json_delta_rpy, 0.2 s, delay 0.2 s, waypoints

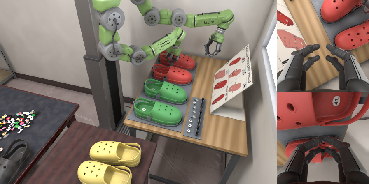R 321 214 98, -16 31 -94, -98 1 18, 0, tips 18 -6 146, 18 7 146, -18 12 147, -18 -12 147. L 571 290 150, -21 -28 -94, -88 46 6, 16, tips 18 16 147, 18 -16 146, -18 -16 147, -18 16 147. Base. Camera 547 -1045 898, -28 70 -66, 94 34 -3

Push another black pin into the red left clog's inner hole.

{"right": {"position": {"x": -2.5, "y": 1.6, "z": -5.7}, "rotation": {"roll": -0.2, "pitch": -0.1, "yaw": 0.5}, "thumb": {"thumb_x": 0.0, "thumb_y": 2.0, "thumb_z": -0.6}, "index": {"index_x": 0.0, "index_y": -3.3, "index_z": -1.5}, "middle": {"middle_x": 0.0, "middle_y": -6.9, "middle_z": -2.3}, "ring": {"ring_x": 0.0, "ring_y": 6.7, "ring_z": -2.0}}, "left": {"position": {"x": 0.8, "y": -0.7, "z": 0.3}, "grip": 0.13, "index": {"index_x": 0.0, "index_y": -0.5, "index_z": 0.4}, "middle": {"middle_x": 0.0, "middle_y": 0.1, "middle_z": 0.0}, "ring": {"ring_x": 0.0, "ring_y": 0.8, "ring_z": -0.7}}, "base": {"forward": -0.6, "left": 0.0, "turn_left": 0.0}}
